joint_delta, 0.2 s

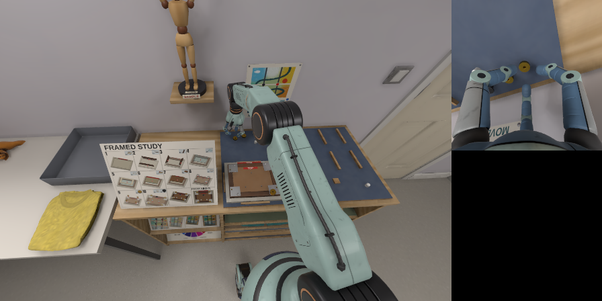R joints -9 64 47 -1 64 -26, 669 111 71, 0 0 -100, 81 59 0, 38, tips 0 -27 146, 23 14 146, -24 13 146. Torso joints 312. Base. Camera 44 205 737, 60 -4 -80, -7 -100 0

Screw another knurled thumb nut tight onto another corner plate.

R501501499500500300499i500500500m500500500 B500500500
